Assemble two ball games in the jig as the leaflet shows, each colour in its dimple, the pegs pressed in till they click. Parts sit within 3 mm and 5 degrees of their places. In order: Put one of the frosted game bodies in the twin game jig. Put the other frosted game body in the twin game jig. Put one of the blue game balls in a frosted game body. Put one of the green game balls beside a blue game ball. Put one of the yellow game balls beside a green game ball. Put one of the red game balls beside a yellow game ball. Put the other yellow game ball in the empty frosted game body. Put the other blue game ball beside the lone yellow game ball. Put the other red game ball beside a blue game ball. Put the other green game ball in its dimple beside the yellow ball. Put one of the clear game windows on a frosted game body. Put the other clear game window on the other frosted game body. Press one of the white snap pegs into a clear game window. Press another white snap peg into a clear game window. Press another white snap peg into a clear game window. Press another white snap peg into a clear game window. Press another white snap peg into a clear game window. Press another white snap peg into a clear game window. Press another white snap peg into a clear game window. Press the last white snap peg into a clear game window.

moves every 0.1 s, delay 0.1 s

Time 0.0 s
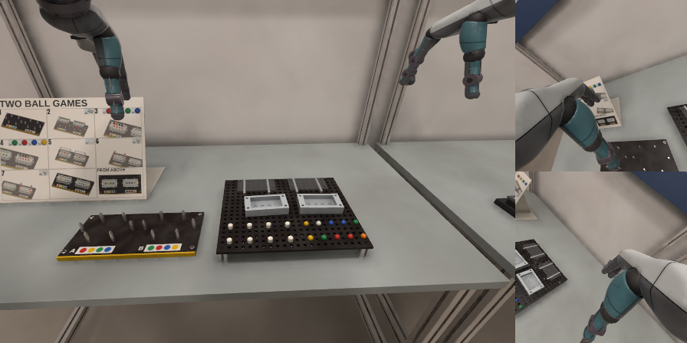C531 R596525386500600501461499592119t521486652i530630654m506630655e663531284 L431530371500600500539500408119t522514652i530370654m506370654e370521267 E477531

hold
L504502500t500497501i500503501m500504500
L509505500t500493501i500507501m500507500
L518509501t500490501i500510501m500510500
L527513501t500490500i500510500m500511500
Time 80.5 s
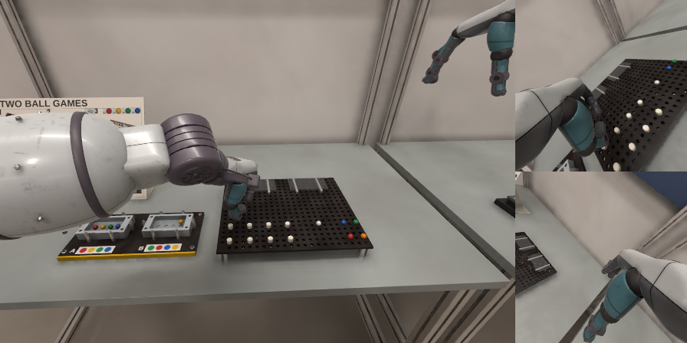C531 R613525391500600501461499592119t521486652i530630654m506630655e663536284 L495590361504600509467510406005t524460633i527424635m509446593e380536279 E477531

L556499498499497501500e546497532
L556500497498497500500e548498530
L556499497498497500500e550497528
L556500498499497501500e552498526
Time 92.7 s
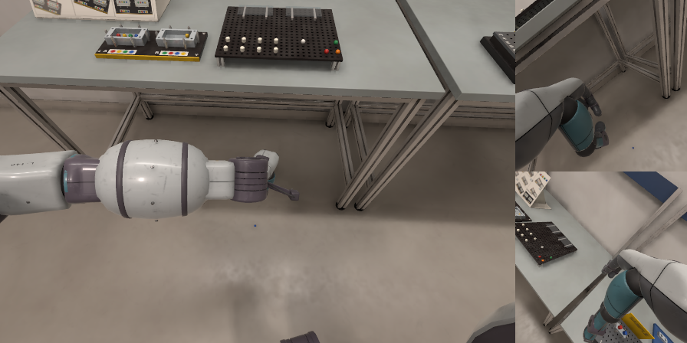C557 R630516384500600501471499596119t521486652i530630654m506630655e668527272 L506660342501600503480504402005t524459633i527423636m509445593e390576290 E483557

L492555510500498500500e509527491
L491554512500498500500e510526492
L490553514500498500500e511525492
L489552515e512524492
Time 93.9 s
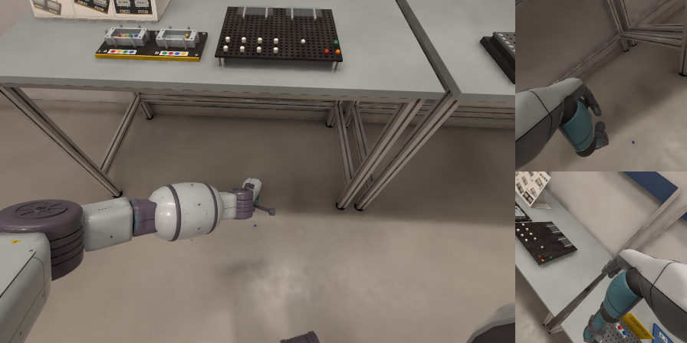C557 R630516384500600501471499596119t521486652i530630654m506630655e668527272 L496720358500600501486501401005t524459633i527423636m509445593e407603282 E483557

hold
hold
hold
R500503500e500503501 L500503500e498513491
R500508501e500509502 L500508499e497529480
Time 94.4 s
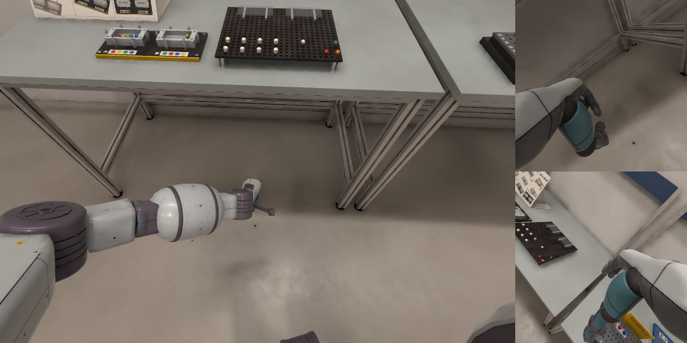C557 R630516384500600501471499596119t521486652i530630654m506630655e668527272 L496721358500600501486502401005t524459633i527423636m509445593e408604282 E483557

R500514501e499515503 L500515498e497540475
R500517501e499521504 L500518499e498544475
R500523501e498527506 L500523499e500547476
R500526501e498532507 L500527499e503549476
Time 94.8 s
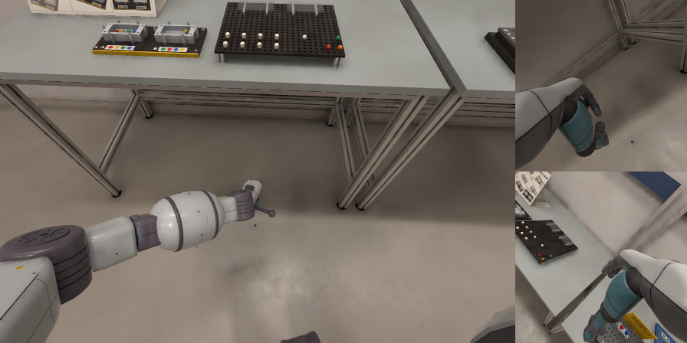C557 R630517383500600501471499596119t521486652i530630654m506630655e668528272 L497721357500600501486501401005t524459633i527423636m509445593e407613272 E483557

R499527501499500500500e498533507 L501528499e504547478
R499526501e498531507 L500526499500500500500e504543482
R500522501e498529507 L500523500e503539485
R500522500e498528506 L500522500e502537487
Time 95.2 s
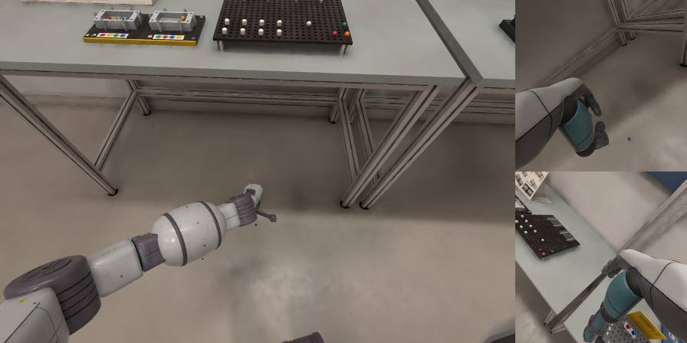C557 R631518381500600500471500596119t521486652i530630654m506630655e668532272 L497723353500600500486500401005t524459633i527423636m509445593e409622261 E483557

R500522500e498529506 L501523499e502537488
R500521500e498527506 L500521500e501535490
R500521501e498528507 L500522500e502535490
R500521500e498527507 L500520501e502534490
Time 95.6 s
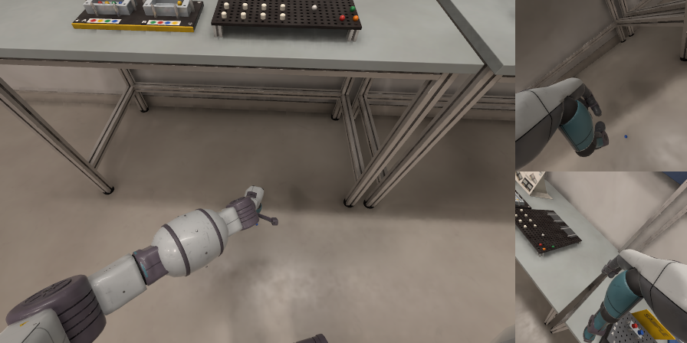C557 R632516377500600500471500596119t521486652i530630654m506630655e668534271 L498721350500600500486500401005t524459633i527423636m509445593e411626253 E483557

R500522500e498529507 L500522500e503535490
R500521500e498527507 L500521500e503534491
R500521500e498528507 L500522500e504534490
R500520500e498526507 L500520501e504533491
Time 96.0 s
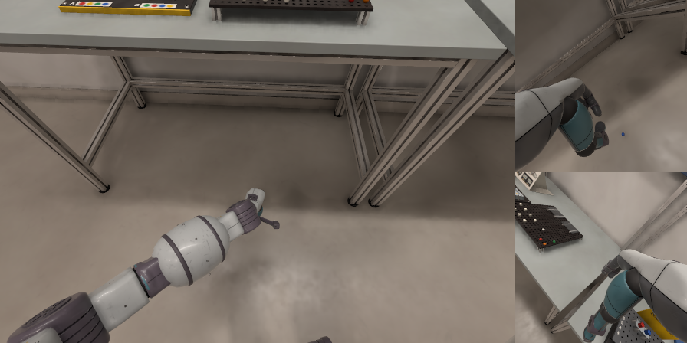C557 R633515374500600500471500596119t521486652i530630654m506630655e668536271 L499720346501600500486501401005t524459633i527423636m509445593e413630245 E483557

R500520500e498526507 L500521500e504533491
R500521500e498527507 L500520501e504533491
R500520500e498527507 L501520500e505533490
R500520500e498527507 L500520501e506533490
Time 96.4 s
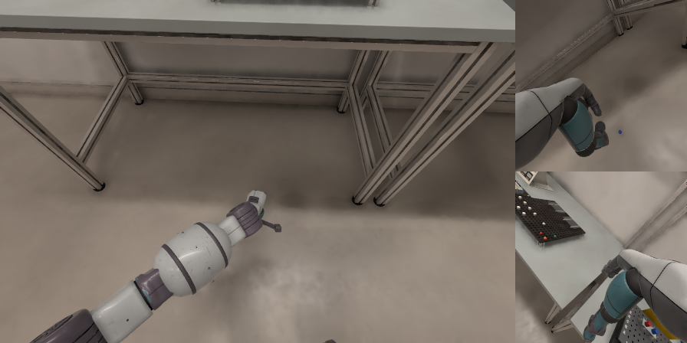C557 R634513371500600500471500596119t521486652i530630654m506630655e668537270 L500718343501600501486501401005t524459633i527423636m509445593e416633238 E483557

R500520499e498527506 L499520501e507532490
R500520499500500500500e498527506 L500520500e508531489
R500519499e498525506 L500519500e510530488
R500519499e498525505 L500519501e512529487
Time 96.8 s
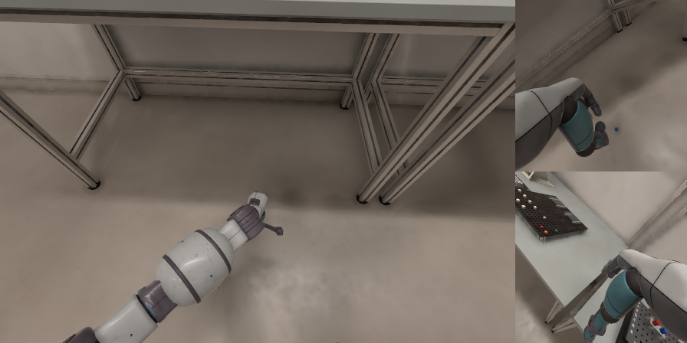C557 R635511367500600500471500596119t521486652i530630654m506630655e668538270 L501716340501600501486501401005t524459633i527423636m509445593e419636231 E483557

R500518499e498523505 L500518501e513528486
R500514499e499518504 L500514501e513526486
R500508499 L500509500e515520485
R500503499 L500504500501499501500e514512487
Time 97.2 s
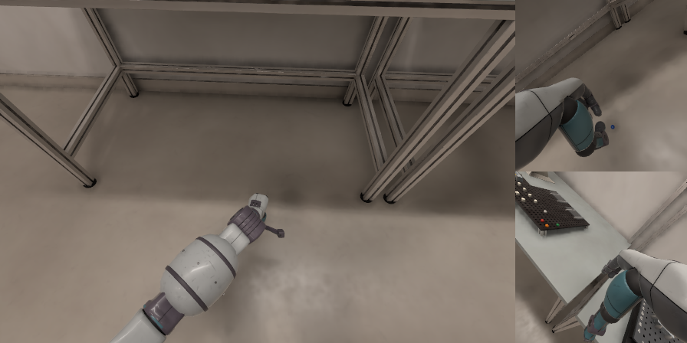C557 R636510365499600500471499596119t521486652i530630654m506630655e668540270 L502715339501600501486501401005t524459633i527423636m509445593e425640223 E483557

L500501500e509504492
Le504501496
hold
hold
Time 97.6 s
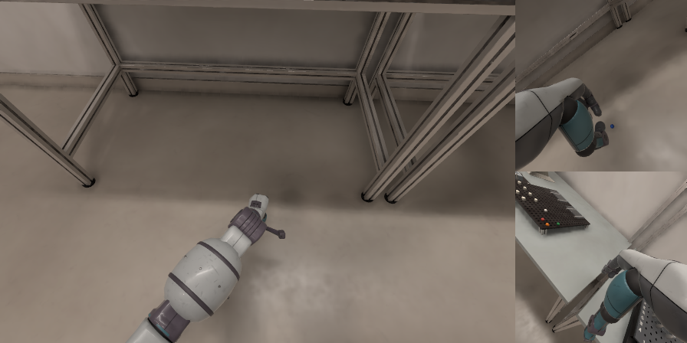C557 R636510364500600500471500596119t521486652i530630654m506630655e668540270 L502714338500600501487501401005t524459633i527423636m509445593e429641220 E483557

L500506502
L501514503
L501523505
L501530505
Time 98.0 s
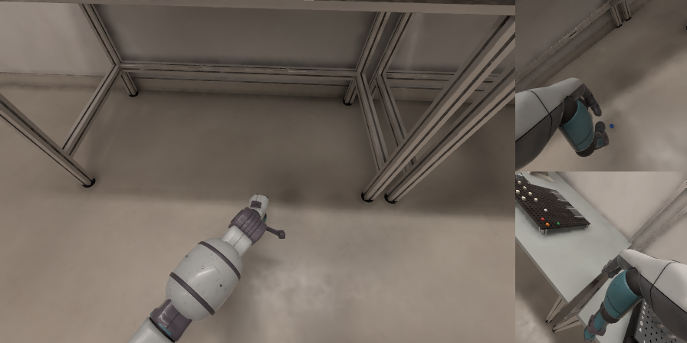C557 R636510364500600500471500596119t521486652i530630654m506630655e668540270 L502717339500600501487501401005t524459633i527423636m509445593e431642220 E483557

L501530504
L501525502501501499500
L500516501
L500508500
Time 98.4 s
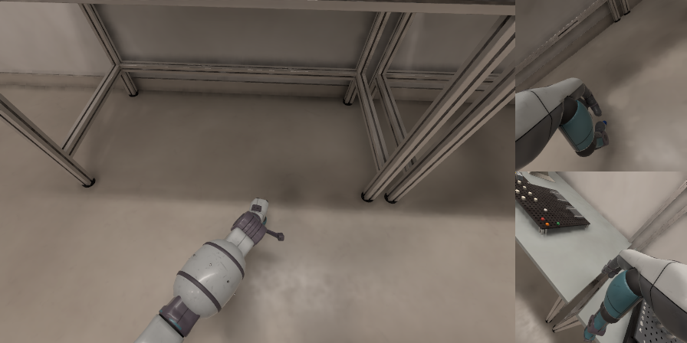C557 R636510364500600500471500596119t521486652i530630654m506630655e668540270 L502729341500600501487501401005t524459633i527423636m509445593e435642222 E483557

hold
L500501500
hold
hold
L500502500
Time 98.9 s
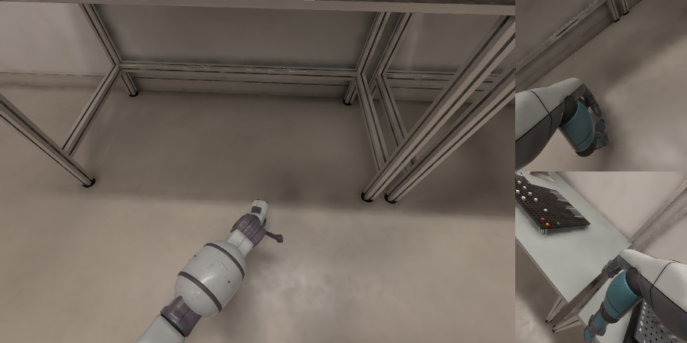C557 R636510364500600500471500596119t521486652i530630654m506630655e668540270 L502731341501600502486502401005t524459633i527423636m509445593e436642222 E483557

L500505500
L500506500
L500505500e499499503
L500504500
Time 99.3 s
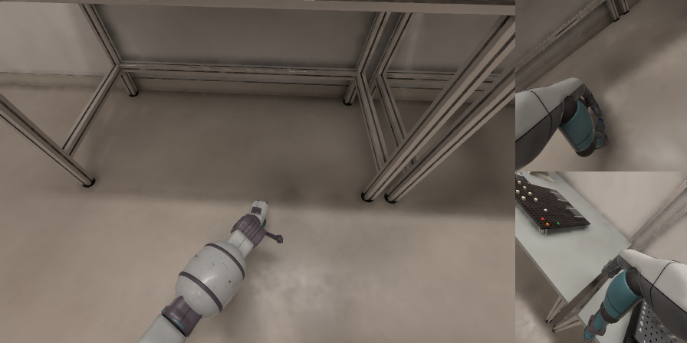C557 R636510364500600500471500596119t521486652i530630654m506630655e668540270 L502732341501600502486502401005t524459633i527423636m509445593e436642223 E483557

L499503500
L500502499
hold
hold
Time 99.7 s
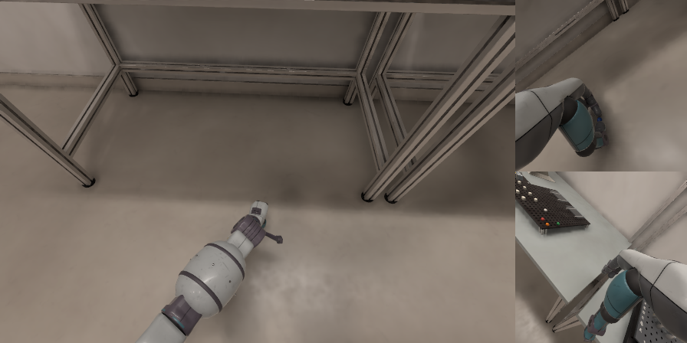C557 R636510364500600500471500596119t521486652i530630654m506630655e668540270 L503733341501600502486502401005t524459633i527423636m509445593e436642223 E483557

hold
L500501500
L499502500
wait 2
L500501500
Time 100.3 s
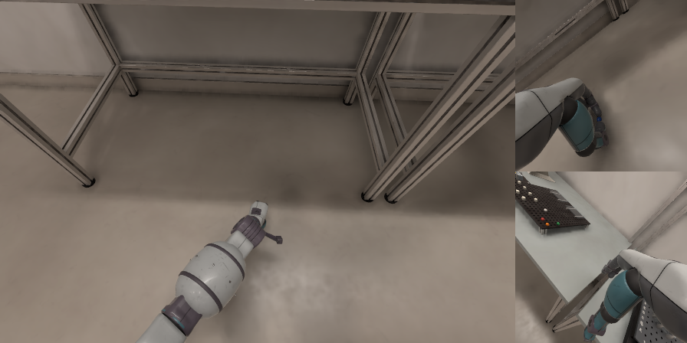C557 R636510364500600500471500596119t521486652i530630654m506630655e668540270 L502734341501600502486502401005t524459633i527424635m509445593e436642223 E483557

hold
Lt500497500i500502500
Lt500494500i500505500
hold
Li501505500
Lt500501500i500501500
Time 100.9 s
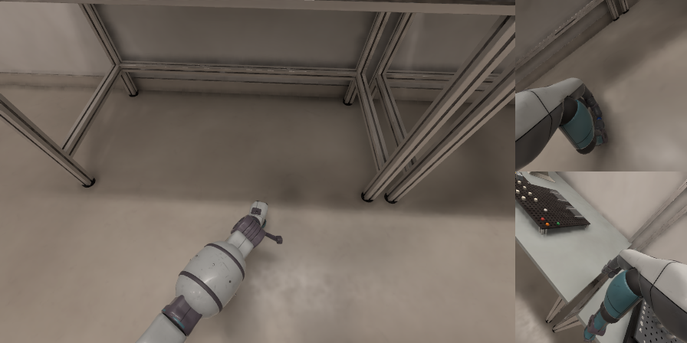C557 R636510364500600500471500596119t521486652i530630654m506630655e668540270 L502734341501600502486502401000t524455633i527427636m509445593e436642223 E483557

Lt500499499i500502499m500500497
L500500500t501498498i501503498m500501496
L500497500t501497498i501504498m500501496
L500493500t500498499i500503499m500500496
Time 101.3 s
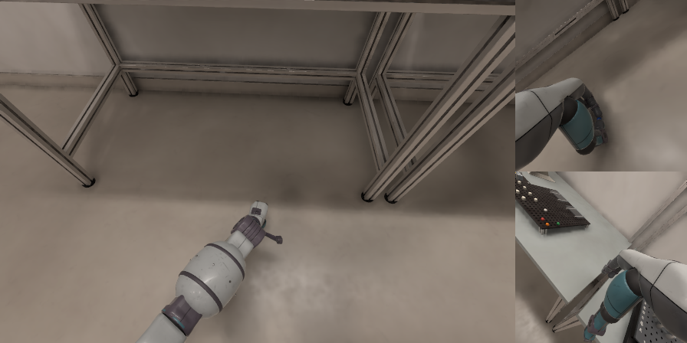C557 R636510364500600500471500596119t521486652i530630654m506630655e668540270 L502734341501600502486502401000t524455633i527428635m509446590e436642223 E483557

L500489500t500499500i500501500m500500496
L500486500
L500482501m500500498
L500480501t500498499i500502499
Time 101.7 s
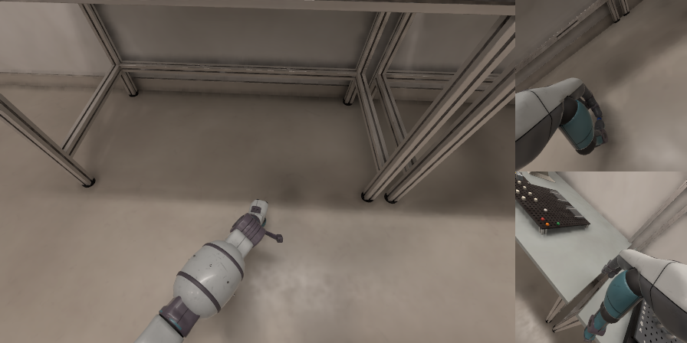C557 R636510364500600500471500596119t521486652i530630654m506630655e668540270 L502729341501600502486502401000t524455633i527428635m509446586e435642222 E483557

L500481501
L500485500
L500492500
hold
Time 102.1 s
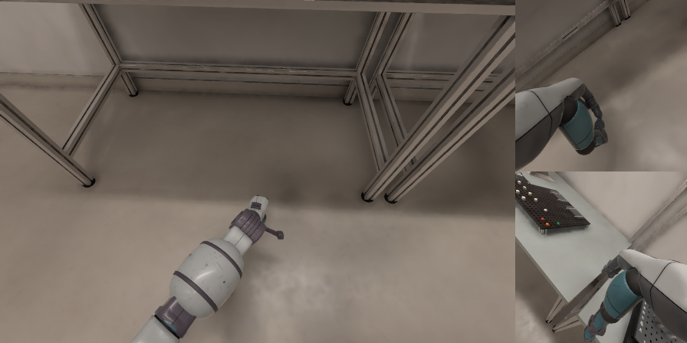C557 R636510364500600500471500596119t521486652i530630654m506630655e668540270 L502722341501600502486502401000t524455633i527428635m509446585e433642221 E483557

hold
L501499500
R500498500 L501497500
R500494499e500495500 L500493500e509498494
R501488499501500500500e500489498 L500488500e515494489
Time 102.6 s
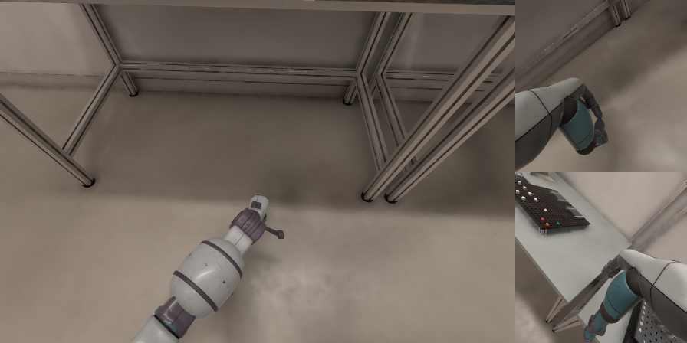C557 R636509364500600500471500596119t521486652i530630654m506630655e668539270 L502721341501600502486502401000t524455633i527428635m509446585e432642221 E483557

R501482499e501482497 L500483500e516489489
R500478499e502475496 L500478500e514485490
R500473499e503469494 L500473501e514483491
R500472499e503468494 L500472501501500501500e513481492
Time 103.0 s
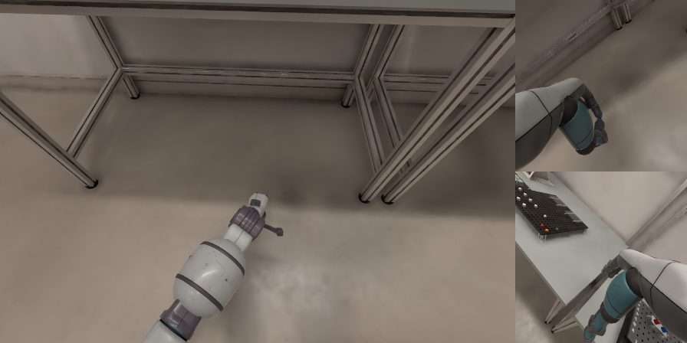C557 R635508366500600501471499596119t521486652i530630654m506630655e668539270 L502720343501600502486502401000t524455633i527428635m509446585e438645219 E483557

R500473499e503469494 L499474501e511480494
R500477500e502473494 L500477501e510479495
R501478500e502474494 L500478500e509478496
R500477500e502473493 L500477500e509477497
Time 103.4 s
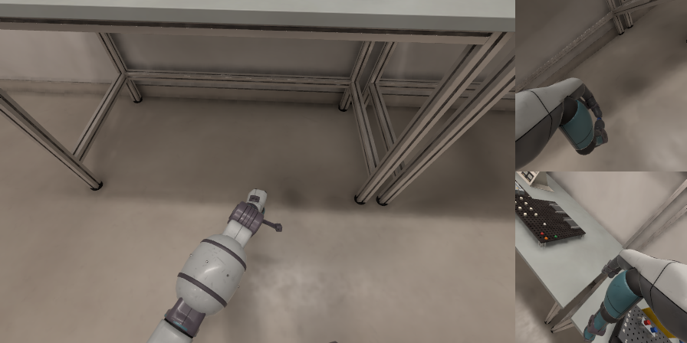C557 R634507368500600501471499596119t521486652i530630654m506630655e668535271 L501718346500600503486503401000t524455633i527428635m509446585e441646219 E483557

R500478499e502474493 L500478501e508476497
R500478499e502474493 L500478501e509476497
R500480500e502475493 L500479500e508476497
R500478500e502473493 L500478500e507476497
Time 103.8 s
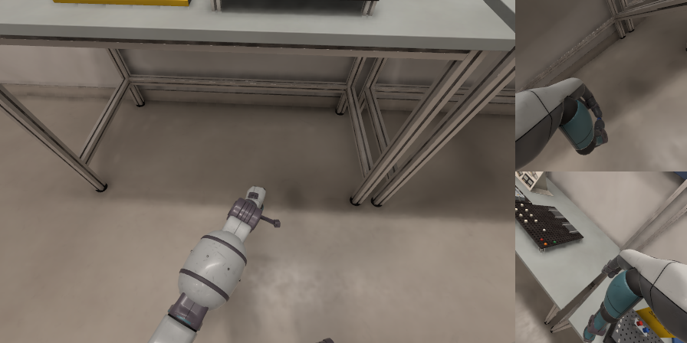C557 R634508371500600501471499596119t521486652i530630654m506630655e668534271 L500720350500600503486503401000t524455633i527428635m509446585e444647221 E483557

R500479500e502474493 L499479500e507476498
R500479500501500500500e502474493 L500480500e507475498
R500480500e502474493 L500480500e508475498
R500479501e502472493 L501479500e508475498
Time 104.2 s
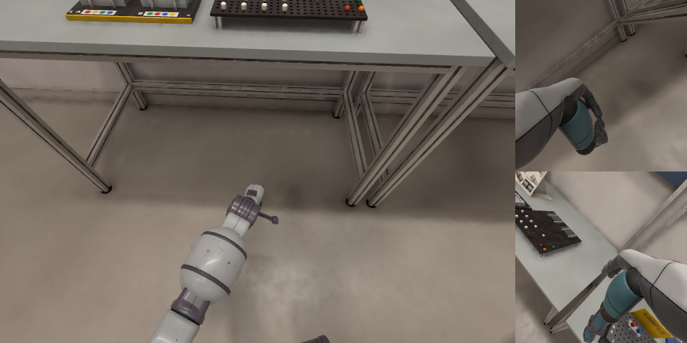C557 R632510375500600501471499596119t521486652i530630654m506630655e668533272 L498722353500600503486503401000t524455633i527428635m509446585e445647223 E483557

R500479500e502471493 L500479500e507475498
R500478500e502470493 L499478500e507476498
R500480501e502472494 L500479499e507477497
R500480501e502472494 L501480499e508477497
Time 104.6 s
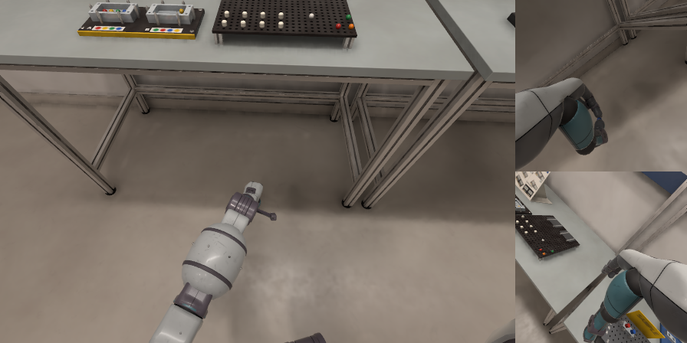C557 R631512378500600501471499596119t521486652i530630654m506630655e668531272 L497723357500600503486503401000t524455633i527428635m509446585e447648226 E483557

R500479501e502471494 L500481499e508477498
R500480500e502472494 L500480500e508477498
R500481501e502472494 L500481499e509478498
R500483501500500500500e501475495 L501483499499500500500e509478498
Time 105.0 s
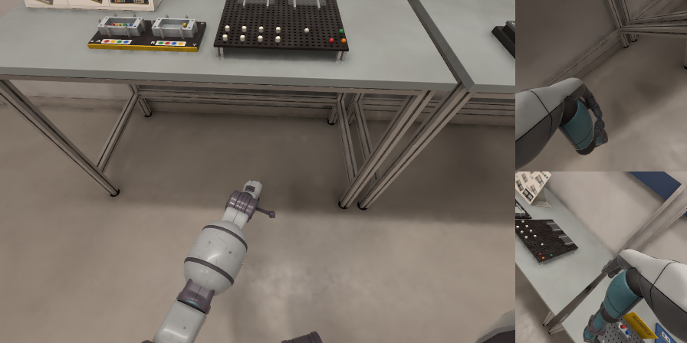C557 R630514382500600501471499596119t521486652i530630654m506630655e668527272 L496725360500600503486503401000t524455633i527428635m509446585e451647228 E483557

R500487501e501480497 L500487499e510479499
R499491501500500500500e501487498 L501492499e509486498
L501497498e508494497
Le504500497
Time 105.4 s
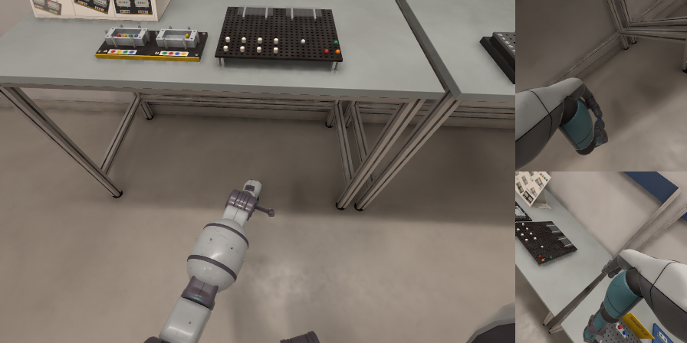C557 R629516384500600501471499596119t521486652i530630654m506630655e668528273 L496728361501600502486502401000t524455633i527428635m509446585e453648229 E483557

hold
hold
hold
hold
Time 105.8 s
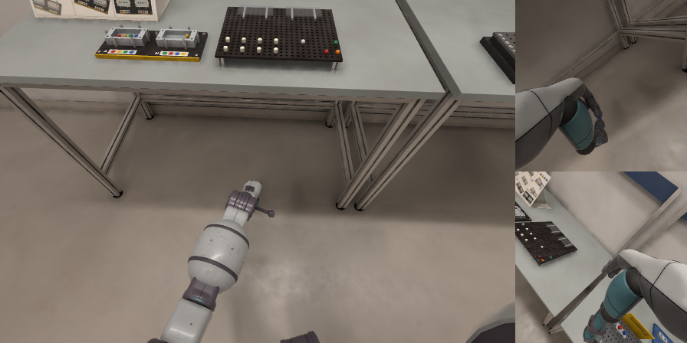C557 R629516384500600501471499596119t521486652i530630654m506630655e668528273 L496728361500600502486502401000t524455633i527428635m509446585e454648228 E483557

Le486498505
Le471496512
Le463493516
Le463491519
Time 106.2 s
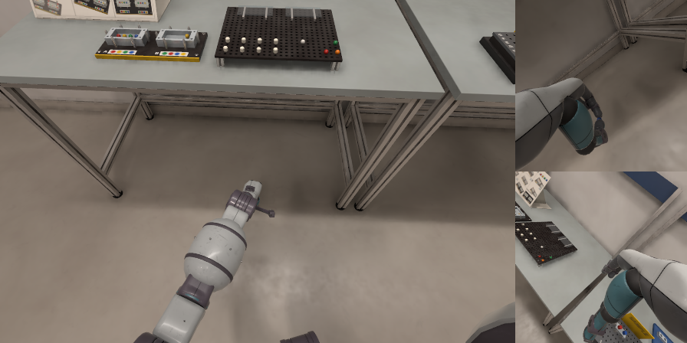C557 R629516384500600501471499596119t521486652i530630654m506630655e668528273 L496728361500600502486502401000t524455633i527428635m509446585e448647231 E483557

Lt501498499e464489521
Le466488522
L499500501t501497499i500503499m500499499e468486523
Lm500499498e470484525
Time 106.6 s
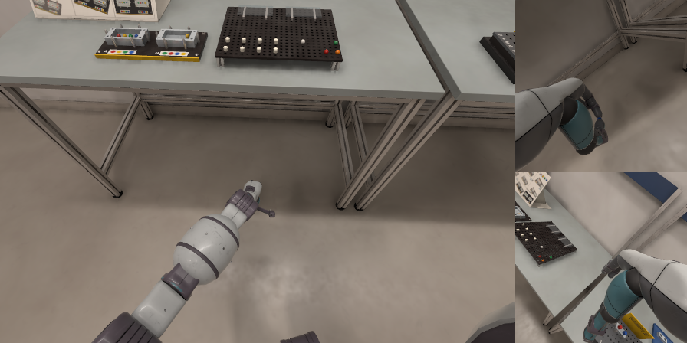C557 R630516384500600501471499596119t521486652i530630654m506630655e668528272 L496728361500600502486502401000t524455633i527428635m509446585e434643238 E483557

Lm500499497e472482526
L500499500e474480526
Lt501497499e476479527
Lm500500499e479478528
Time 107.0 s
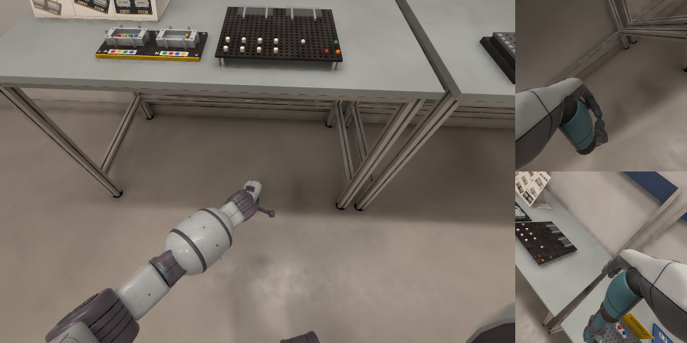C557 R630516384500600501471499596119t521486652i530630654m506630655e668528272 L496728361500600503486503401000t524455633i527429635m509445582e423636249 E483557

Le482477528
Le484476529
L500499501e487476529
Le489475529
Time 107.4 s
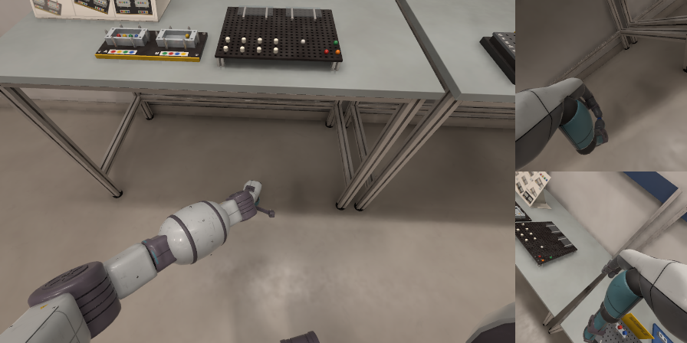C557 R630516384500600501471499596119t521486652i530630654m506630655e668527272 L496728361500600503486503401000t525455633i527428636m509445581e416627260 E483557

Le492474530
Le495473530
Le497472530
Le500472530
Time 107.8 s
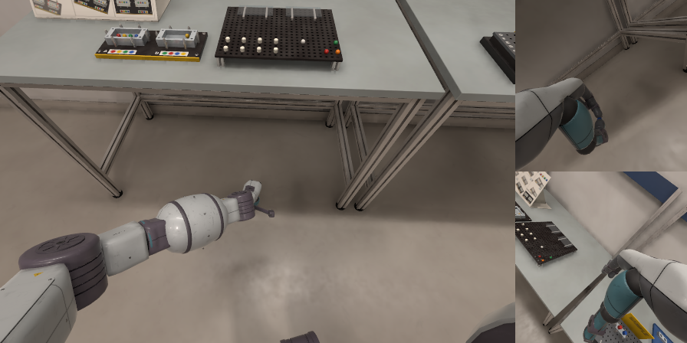C557 R630516384500600501471499596119t521486652i530630654m506630655e668527272 L496728361500600503486503401000t525455633i527428636m509445581e412617272 E483557

Le502477524
hold
hold
R500500500 Lt500498500m500500501
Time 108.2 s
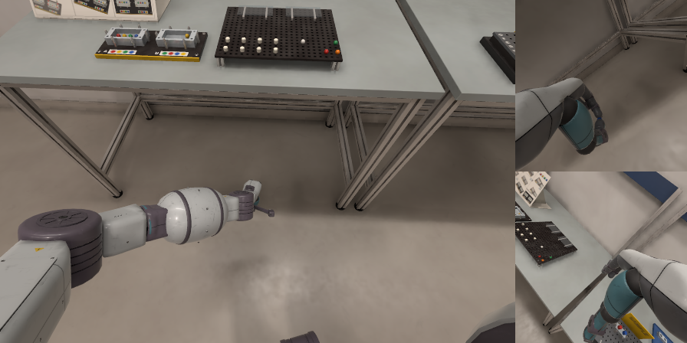C557 R630516384500600501471499596119t521486652i530630654m506630655e668527272 L496728361500600502486502401000t525455633i527428636m509445581e413608281 E483557

Lm500501502
Lm500501503
L500496499i500502499
L501490496
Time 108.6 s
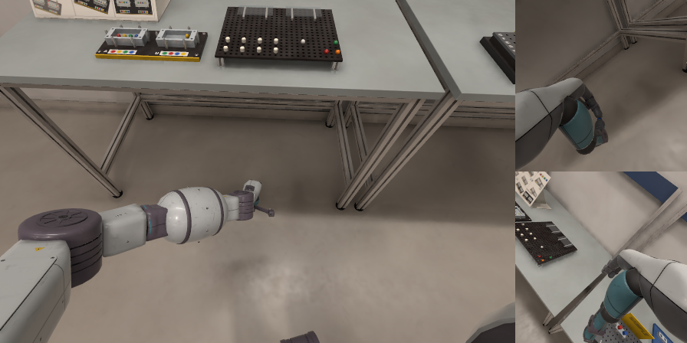C557 R630516384500600501471499596119t521486652i530630654m506630655e668528272 L496728361500600502486502401000t525455634i527429635m509446583e413608281 E483557

L501481492e487491501
L502472487e481486502
L504462484e476483501
L504455480500500499500e474481500
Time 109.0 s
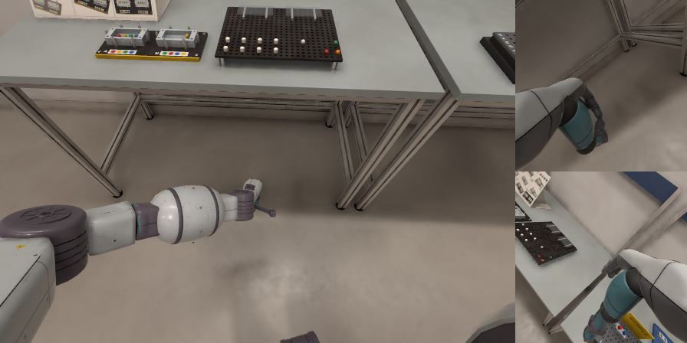C557 R630516384500600501471499596119t521486652i530630654m506630655e668528272 L497719357500600502486502401000t524455634i527429636m509446584e408605281 E483557

L505449479500501499500m500500501e473479501
L504448478500501500500t500497498i500503498e475478501
L503448479500501500500m500500499e478478502
L502447482t501496498i501504498m500499498e479476502
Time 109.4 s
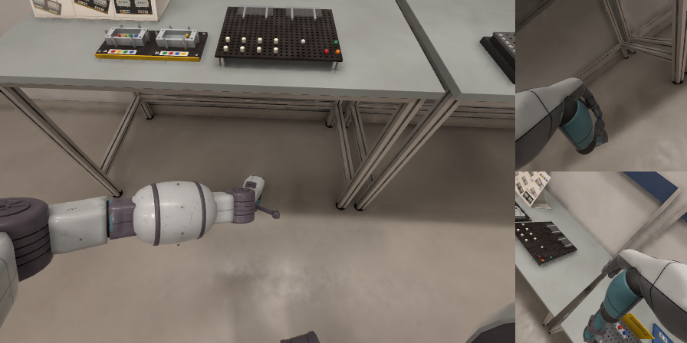C557 R630516384500600501471499596119t521486652i530630654m506630655e668528272 L498698348501600504485504401000t524455633i527429635m509446585e397597281 E483557

L500446485500501500500m500499497e480475503
L496445489e480472504
L494444494500501500500i500503499e480470504
L491445497500501500500e481468503
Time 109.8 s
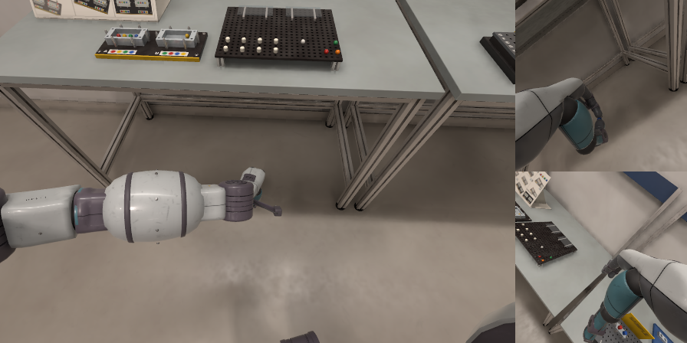C557 R630516384500600501471499596119t521486652i530630654m506630655e668528273 L497675342501600505484505401000t525455633i527429635m509445582e387587281 E483557

L490445500500501500500e481467503
L489444501500501500500e482466502
L488444501500501500500e482465501
L488444502501501500500e483464500
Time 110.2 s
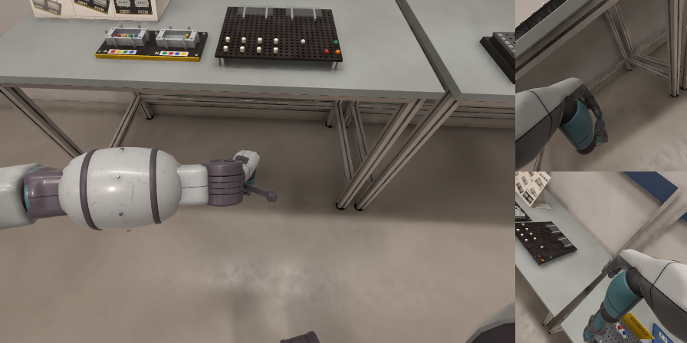C557 R630516384500600501471499596119t521486652i530630654m506630655e668528272 L493652341502600506483506402000t525455633i527429635m509445582e379574282 E483557

L488445502e484464500
L489444502500501500500e485464499
L489444502500501500500e486464497
L489445502e486464496
